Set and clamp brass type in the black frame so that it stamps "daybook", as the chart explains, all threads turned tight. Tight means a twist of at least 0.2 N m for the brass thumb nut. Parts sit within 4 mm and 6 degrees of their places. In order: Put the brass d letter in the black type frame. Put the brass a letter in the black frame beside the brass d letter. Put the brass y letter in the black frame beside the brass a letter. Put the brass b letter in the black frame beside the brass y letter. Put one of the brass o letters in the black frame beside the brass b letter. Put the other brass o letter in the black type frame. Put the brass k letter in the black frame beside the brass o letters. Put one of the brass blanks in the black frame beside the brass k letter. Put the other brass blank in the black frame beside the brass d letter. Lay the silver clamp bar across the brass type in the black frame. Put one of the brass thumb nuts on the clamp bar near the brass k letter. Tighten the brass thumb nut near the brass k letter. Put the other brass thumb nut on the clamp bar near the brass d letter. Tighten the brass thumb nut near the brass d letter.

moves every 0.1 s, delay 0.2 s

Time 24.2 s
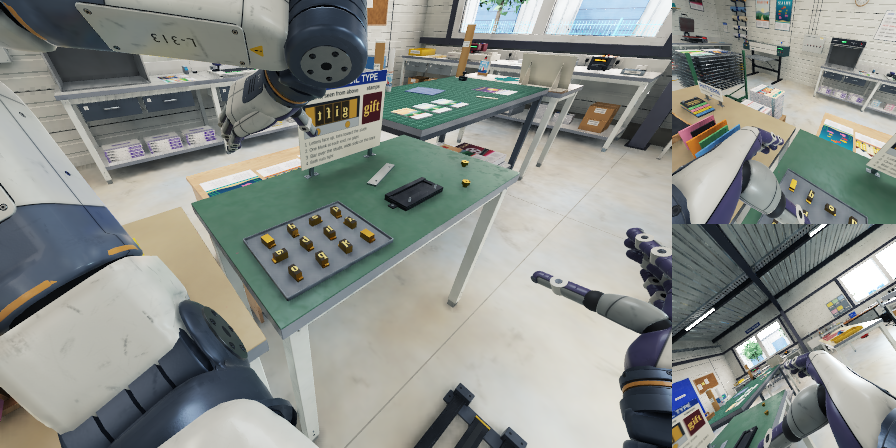C537 R577557309486512598590460518096t515488623i521606624m504606625r487607622l472604602e586625208 L475534358507573568600500490096t515512623i521394624m504394625r487393622l472396602e418495307 E549537

hold
R500498500 L500498500
R500494500e500494500 L500494500e500494500
R500488500e500488500 L500488500e500488500
R500482500e500481499 L500482500e500481500
R500477500e500478501 L500477500e500478500
R500472500e501474504 L500472500e500476499
R500471500e501474504 L500472500e500476498
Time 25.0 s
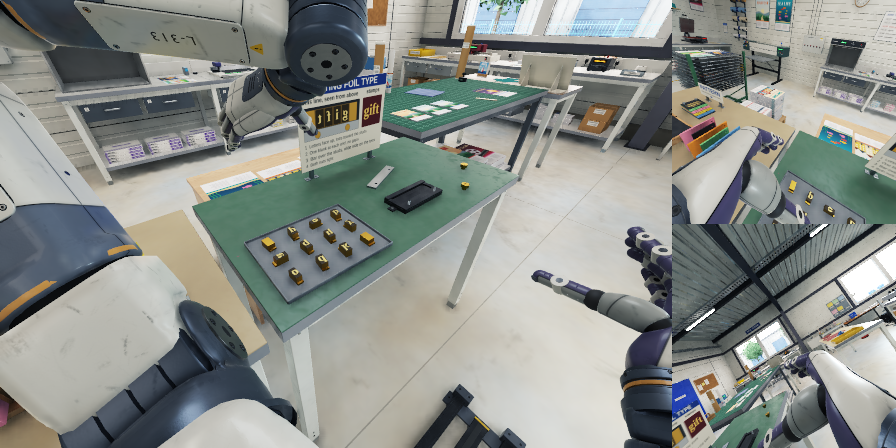C537 R577557309486512598590460518096t515488623i521606624m504606625r487607622l472604602e586625209 L475533358507573568600500490096t515512623i521394624m504394625r487393622l472396602e418495307 E549537

R500474500e501476502 L500474500e500476499
R500477500e500477500 L500476500e500477500
R500477500e500477500 L500477500e500477500
R500478500e500478499 L500479500e500477500
R500477500e500477500 L500478500e500477500
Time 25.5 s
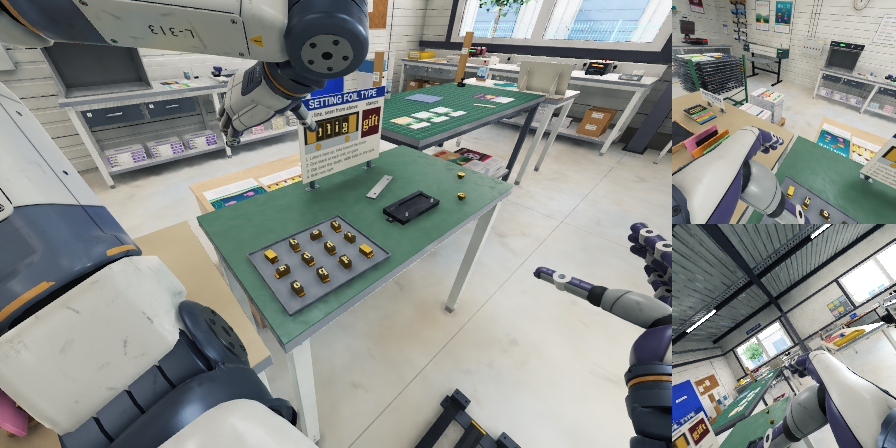C537 R577556309486512598590460518096t515488623i521606624m504606625r487607622l472604602e587623210 L475532358507573568600500490096t515512623i521394624m504394625r487393622l472396602e418494307 E549537

R500479500e499478498 L500478500e500477500
R500478500e500478499 L500477500e500477500
R500478500e500477499 L500477500e500477500
R500476500e500476500 L500477500e500477500
R500476500e500476500 L500476500e500477500
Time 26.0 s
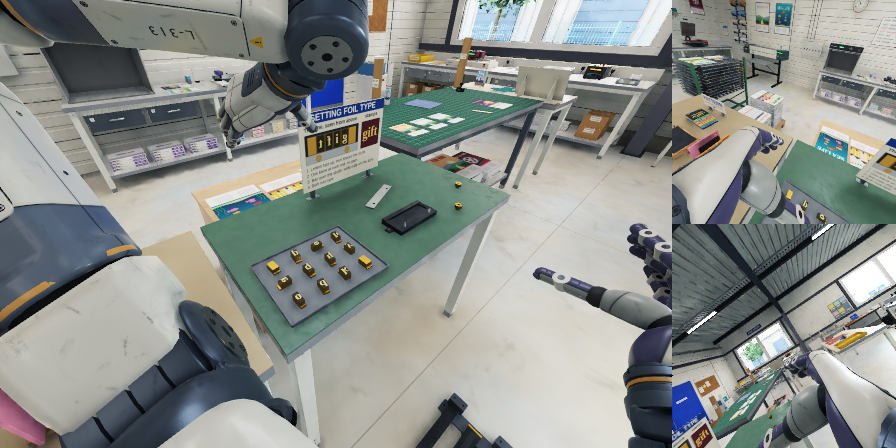C537 R577556309486512598590460518096t515488623i521606624m504606625r487607622l472604602e587623210 L475532358507573568600500490096t515512623i521394624m504394625r487393622l472396602e418493307 E549537

R500476500e500477500 L500476500e500477500
R500477500e500477500 L500477500e500477500
R500478500e499477499 L500478500e500477500
R500478500e499478498 L500479500e500477500
R500480500e499478496 L500480500e500477501
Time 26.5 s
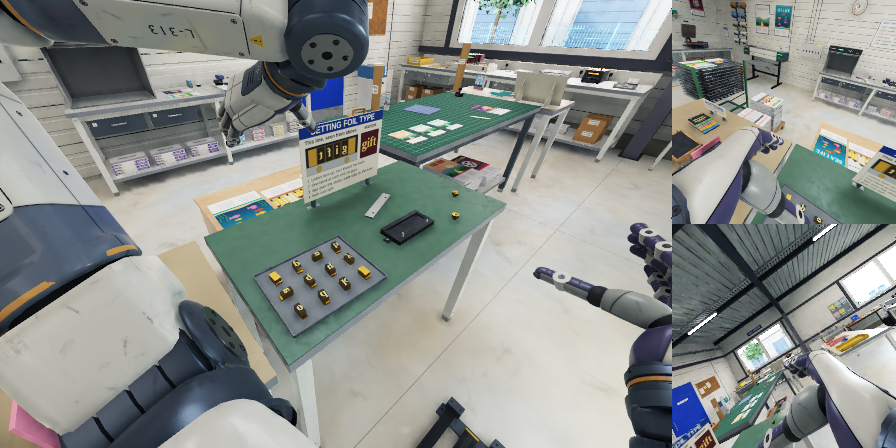C537 R577556309486512598590460518096t515488623i521606624m504606625r487607622l472604602e587623210 L475532358507573568600500490096t515512623i521394624m504394625r487393622l472396602e418493307 E549537

R500485500e498482495 L500485500e500480502
R500492500e499489496 L500492500e500488502
hold
hold
hold
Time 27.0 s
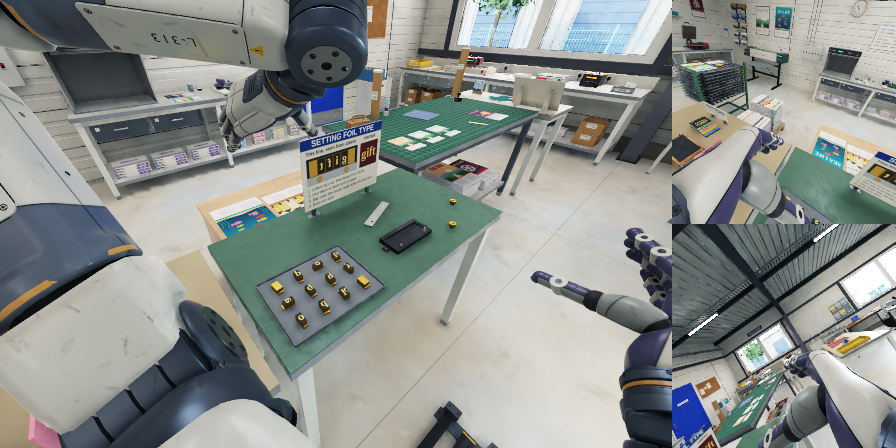C537 R577558309486512598590460518096t515488623i521606624m504606625r487607622l472604602e586625208 L475534358506573568600500490096t515512623i521394624m504394625r487393622l472396602e418495308 E549537

hold
hold
hold
B503500503
B508500508
B515499514
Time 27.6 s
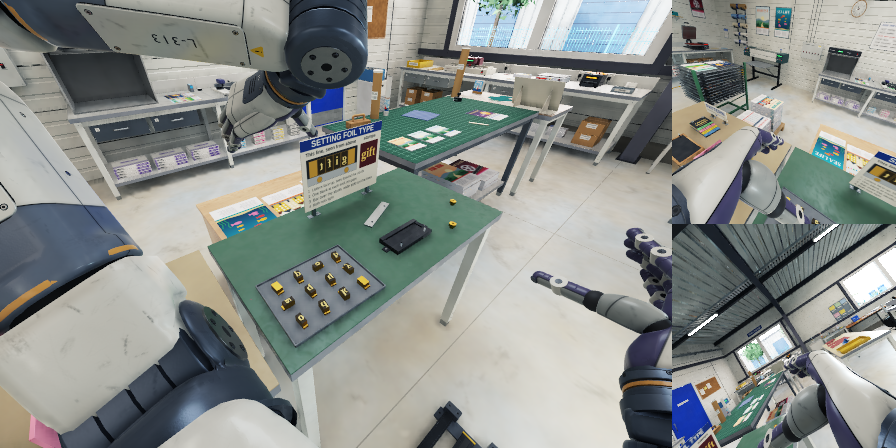C537 R577557309486512598590460518096t515488623i521606624m504606625r487607622l472604602e586625209 L475534358507573568600500490096t515512623i521394624m504394625r487393622l472396602e419495308 E549537

B522499519
B529499525
B534498530
B540497535
B546495540
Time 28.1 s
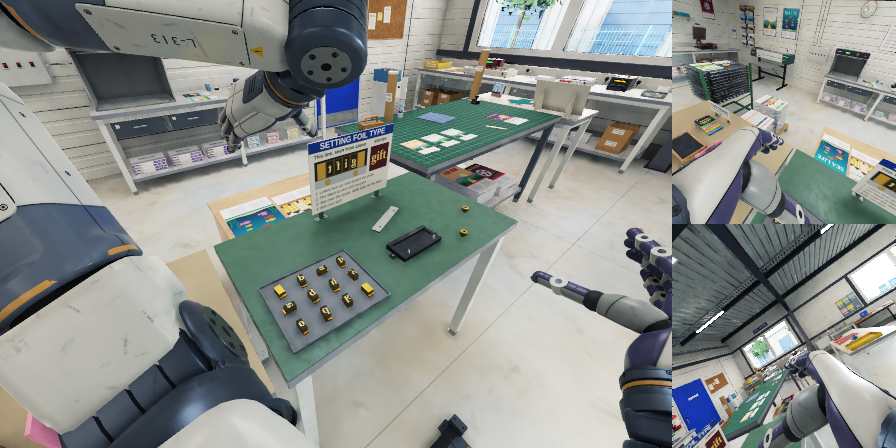C537 R577557309486512598590460517096t515488623i521606624m504606625r487607622l472604602e586625208 L475534358507573568600500490096t515512623i521394624m504394625r487393622l472396602e418495308 E549537

B550493544
B555491548
B560488552
B564485555
B566482557
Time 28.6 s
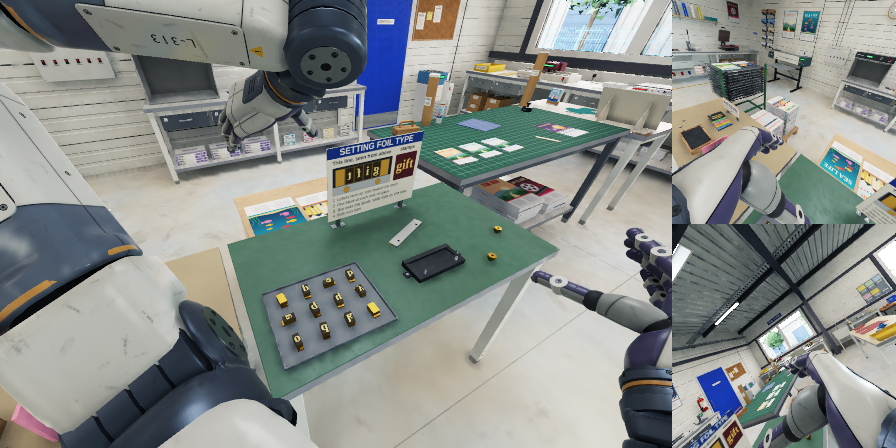C537 R577557309486512598590460517096t515488623i521606624m504606625r487607622l472604602e583625205 L475534358507573568600500490096t515512623i521394624m504394625r487393622l472396602e417495308 E549537

B567478558
B569474560
B569471561
B567468561
B566465562
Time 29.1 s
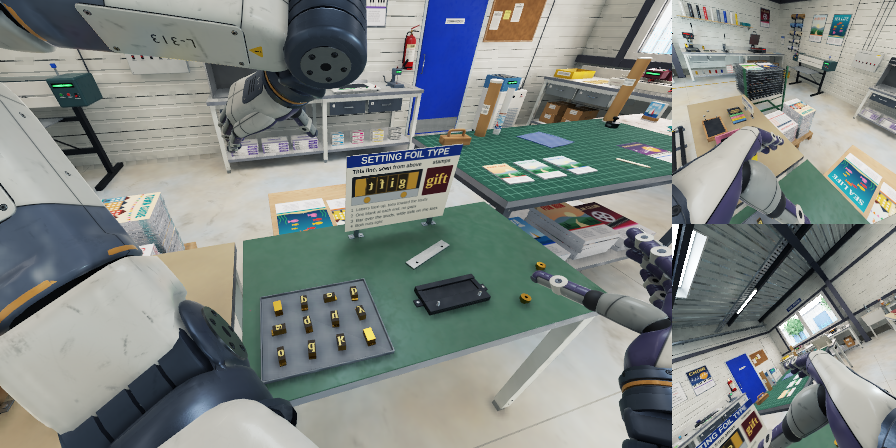C537 R577558309486512598590460517096t515488623i521606624m504606625r487607622l472604602e582625206 L475534358507573568600500490096t515512623i521394624m504394625r487393622l472396602e416495308 E549537

B564462562
B560461559
B556460557
B551460554
B546460552
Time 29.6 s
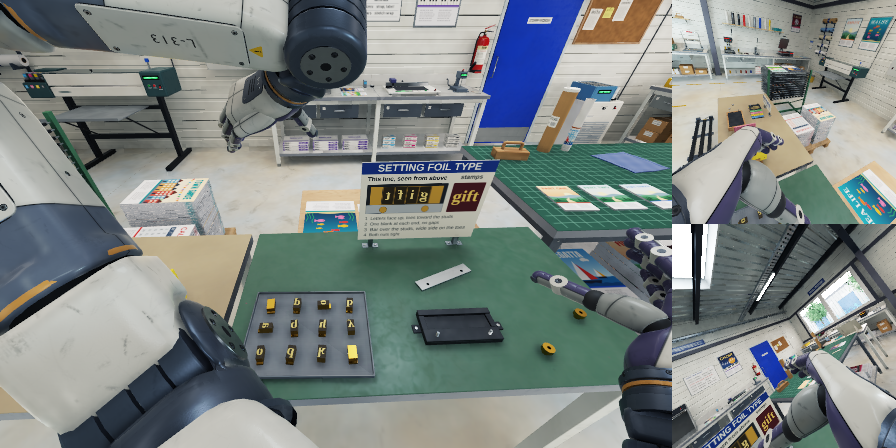C537 R577558309486512598590460517096t515488623i521606624m504606625r487607622l472604602e586625208 L475534358507573568600500490096t515512623i521394624m504394625r487393622l472396602e418495307 E549537

B542461549
B537464545
B532466540
B526469536
B522473531
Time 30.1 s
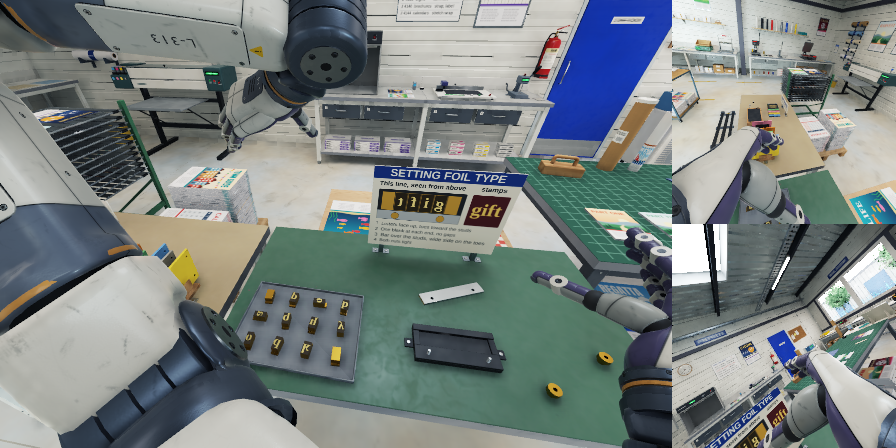C537 R577558309486512598590460518096t515488623i521606624m504606625r487607622l472604602e583625207 L475534358507573568600500490096t515512623i521394624m504394625r487393622l472396602e417495309 E549537

B518477526
B513482521
B509487515
B506492509
hold
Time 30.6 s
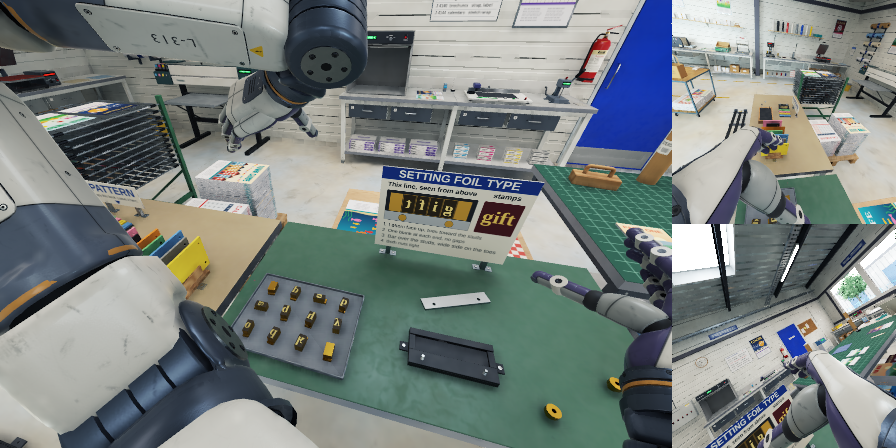C537 R577558309486512598590460518096t515488623i521606624m504606625r487607622l472604602e585625208 L475534358506573568600500490096t515512623i521394624m504394625r487393622l472396602e417495308 E549537

hold
hold
hold
hold
hold
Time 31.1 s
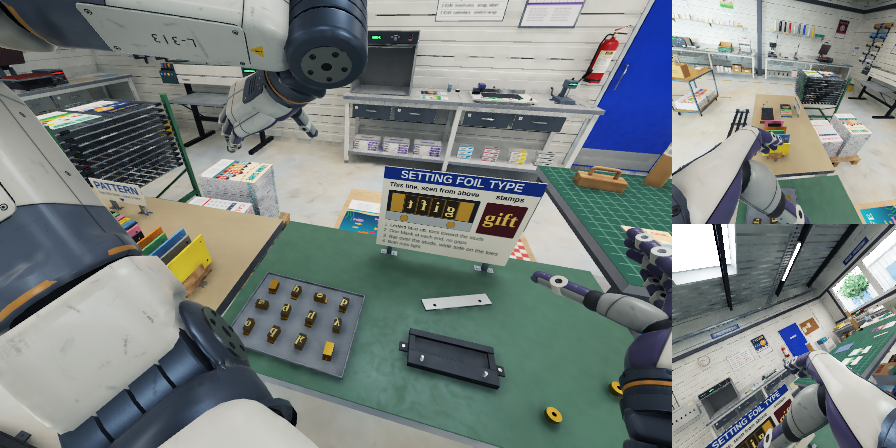C537 R577557309486512598590460518096t515488623i521606624m504606625r487607622l472604602e586625208 L475534358507573568600500490096t515512623i521394624m504394625r487393622l472396602e419495307 E549537

E498503
E486520
E468545
E454565
E453565
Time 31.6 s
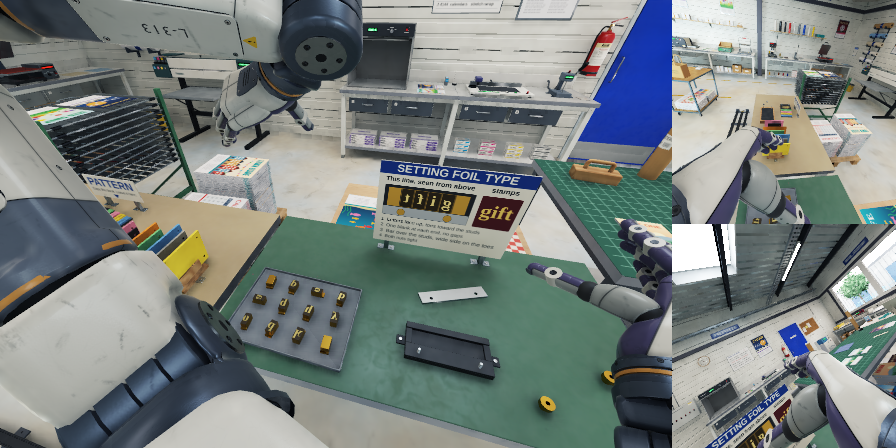C541 R573556313481512598589460522096t515488623i521606624m504606625r487607622l472604602e587623213 L469532358503573568600500495096t515512623i521394624m504394625r487393622l472396602e415493304 E547540

E467545
hold
hold
hold
hold
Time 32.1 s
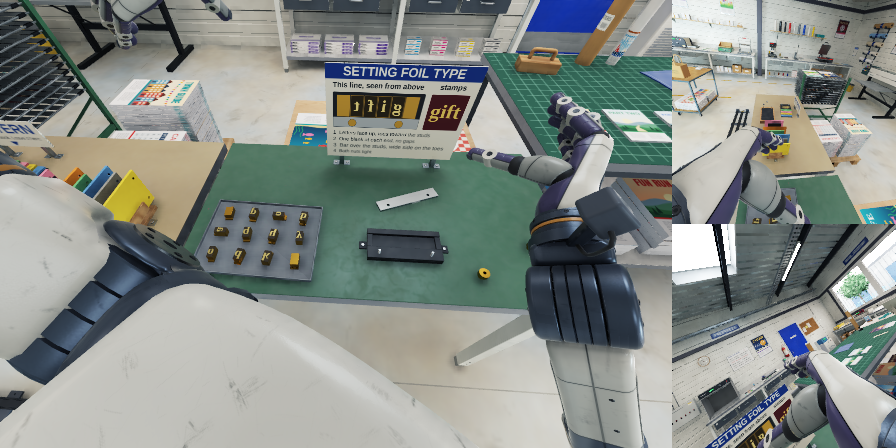C554 R558551327466512593584460536096t515488623i521606624m504606625r487607622l472604602e588619231 L448528354492573567599500512096t515512623i521394624m504394625r487393622l472396602e403489292 E537554

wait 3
R501502500499500499500
R505506501497501498500e501501496
R510512501495501496500e502502493
R516519501492502494500e502503488
R521525500489502491500e504504484
R526530499487503489500e505503481
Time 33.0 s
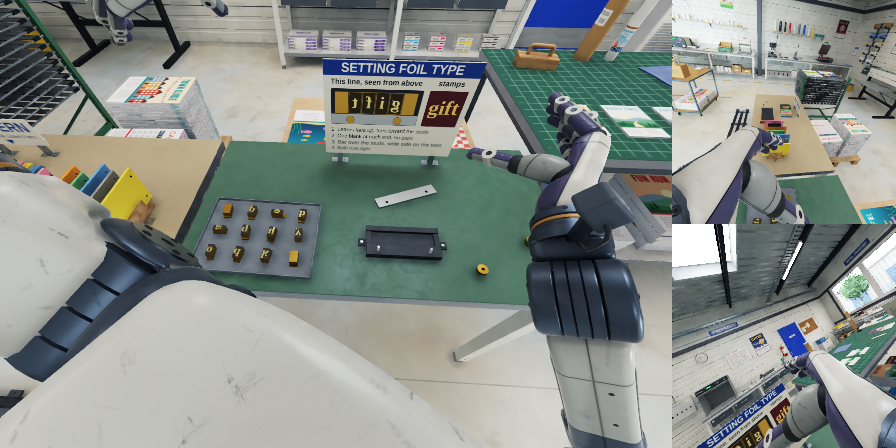C554 R560555327467517593583459537096t515488623i521606624m504606625r487607622l472604602e589619228 L447528353492573567599500512096t515512623i521394624m504394625r487393622l472396602e403489292 E537554

R529536497485502487500e506504477
R533541494482501485500e507503474
R536544490480500484500e507503470
R539547485479499483500e507502467
R540548480478497482500e508501465
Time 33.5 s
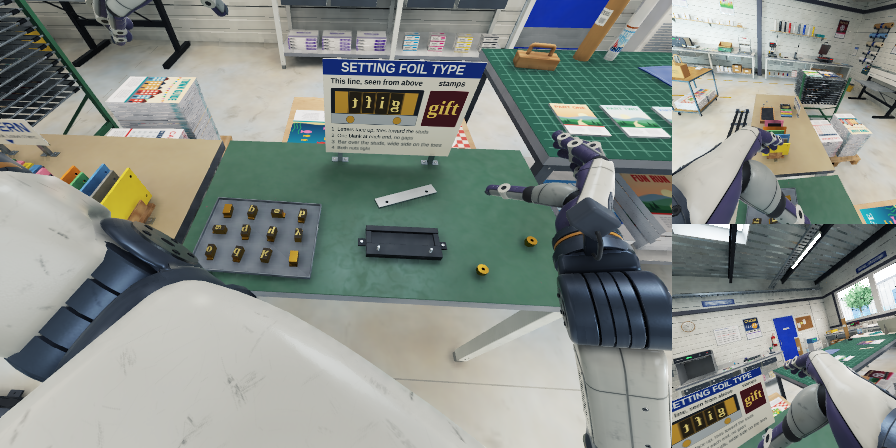C554 R574572326476546586575453546096t515488623i521606624m504606625r487607622l472604602e592621217 L447528353492573567599500512096t515512623i521394624m504394625r487393622l472396602e403489292 E537554

R541548474478495481500e508499463
R542547469478493481500e508497461
R541544464478490480500e507494460
R539539461478488480500e507492460
R537534458480487481500e507489461
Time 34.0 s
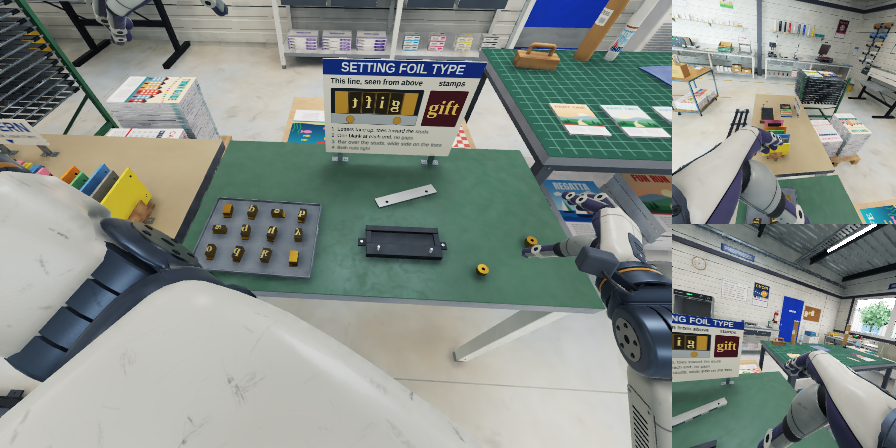C554 R596599311491581558553454571096t515488623i521606624m504606625r487607622l472604602e596620198 L447527353492573567599500512096t515512623i521394624m504394625r487393622l472396602e403489292 E537554

R535530456481485481500e508487461
R533524456483483481500e508486462
R531517457485482482500e507484465
R528511459487482483500e507483467
R526506461489481484500e506481469
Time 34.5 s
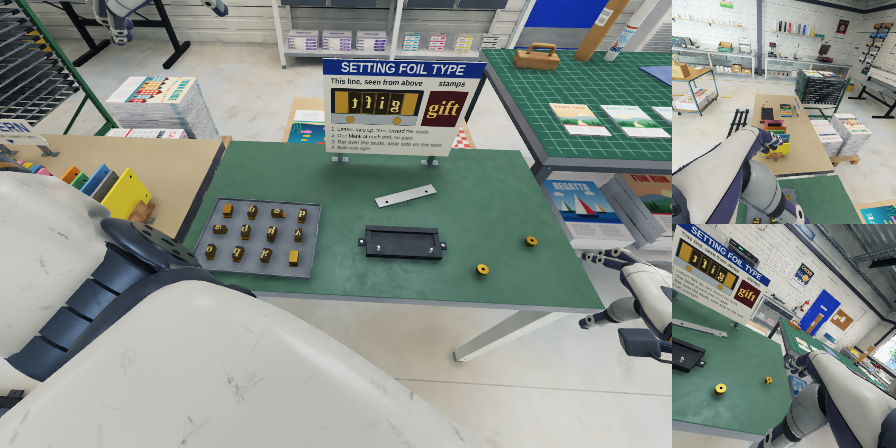C554 R612612291507594534522466591096t515488623i521606624m504606625r487607622l472604602e599614179 L447528353492573567599500512096t515512623i521394624m504394625r487393622l472396602e403489292 E537554

R523503464491481485500e506481472
R520499468493482486500e506481475
R517496472494483487500e506482478
R514494476495485488500e505482482
R511493481496486489500e504484485
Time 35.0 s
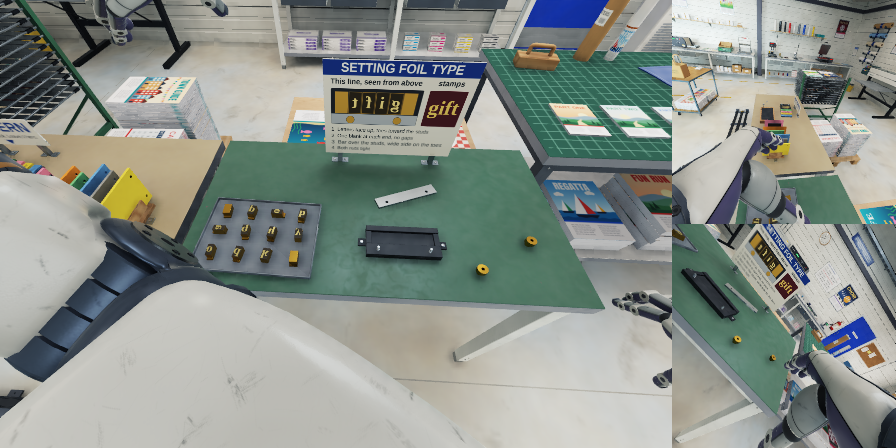C554 R624614273523595523485480597096t515488623i521606624m504606625r487607622l472604602e602605166 L447528353492573567599500512096t515512623i521394624m504394625r487393622l472396602e403489292 E537554

R509493484497488491500
R507493488498490493500
R506495491499492495500
R504496494500495496500
R502498497500497498500
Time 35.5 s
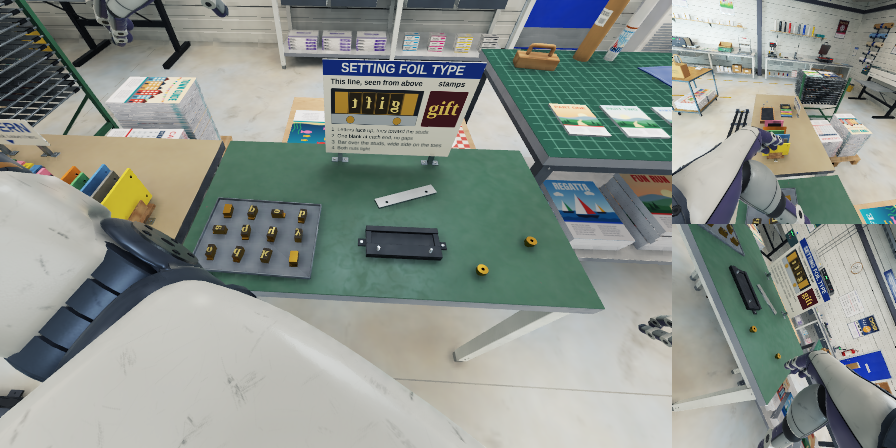C554 R629611265532591524463489592096t515488623i521606624m504606625r487607622l472604602e603599160 L447528353492573567599500512096t515512623i521394624m504394625r487393622l472396602e403489292 E537554

hold
hold
hold
hold
Li499500500m500513500r500505501
Li496500500m500539491r500528499l501515506
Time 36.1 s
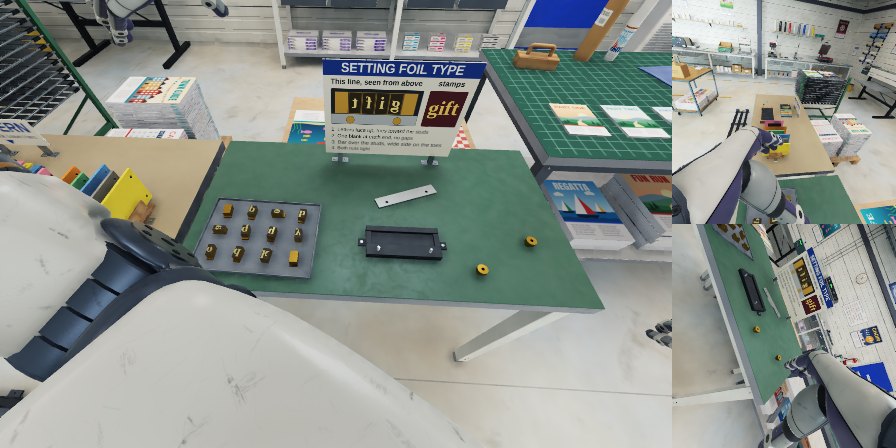C554 R630610264534591526459489591096t515488623i521606624m504606625r487607622l472604602e603598159 L447528353492573567599500512096t515512623i521394624m504394625r487393622l472396602e403489292 E537554

Li495500500m501557468r501560478l505546502
Li495500500m502547454r502559452l507563478
Lm502523460r504535447l506548454
Ll504519457
Lm501501492r500500488l500501478
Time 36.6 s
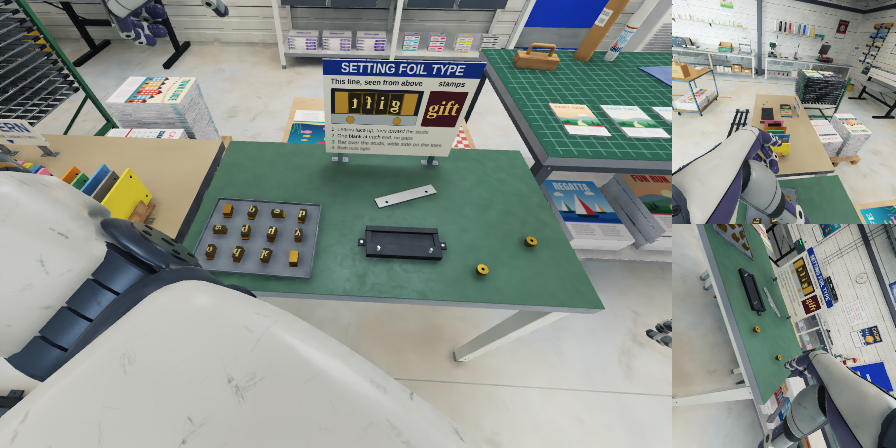C554 R630610264534591526459489591096t515488623i521606624m504606625r487607622l472604602e603598159 L447528353492573567599500512072t515512623i516395624m505454588r490458588l477453595e403489292 E537554

Lr500500497l501500496
Lm500500499l501500498
L501501501l501500498
L502504502499501499500
L505509505497502497500
